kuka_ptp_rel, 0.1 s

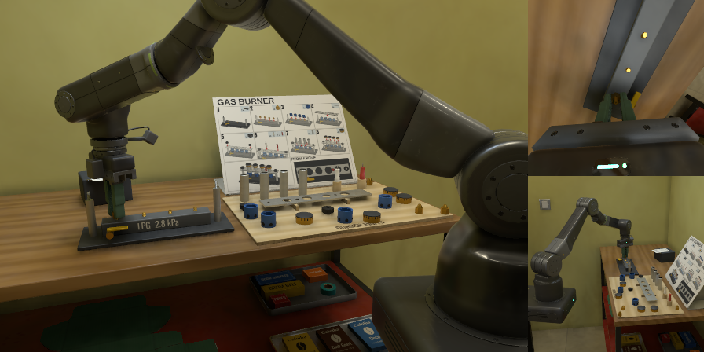R joints -66 62 47 0 71 114, 397 597 59, 0 0 -100, -75 -67 0, 15. Torso joints 435. Base. Camera -409 337 325, 97 -6 -24, -6 -100 -1

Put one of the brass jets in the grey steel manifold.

PTP_REL {A1 0.00, A2 -0.01, A3 0.02, A4 -0.01, A5 -0.03, A6 11.60}
GRIP(9.6)
